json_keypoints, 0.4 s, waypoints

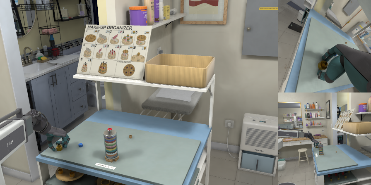R 624 234 30, 0 0 -100, 91 -41 0, 42, tips 15 19 122, 24 76 123, 6 76 123, -8 31 78, -18 32 70. Base. Camera -277 -718 775, 83 44 -35, 46 -89 -4
{"arm": {"points": [623.9, 234.0, 150.4, 595.4, 246.3, 30.4, 652.0, 221.2, 30.4], "thumb": [15.2, 18.9, 121.5], "index": [24.0, 75.8, 123.2], "middle": [6.2, 75.7, 123.0], "ring": [-8.2, 31.4, 78.0], "little": [-18.0, 32.3, 70.1]}, "base": [0.0, 0.0, 0.000]}

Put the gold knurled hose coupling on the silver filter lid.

{"arm": {"points": [623.9, 234.0, 150.5, 602.5, 243.2, 30.5, 644.9, 224.4, 30.5], "thumb": [15.2, 25.9, 122.3], "index": [24.0, 64.1, 123.2], "middle": [6.2, 67.6, 123.0], "ring": [-8.6, 31.2, 77.0], "little": [-17.8, 32.2, 70.8]}}
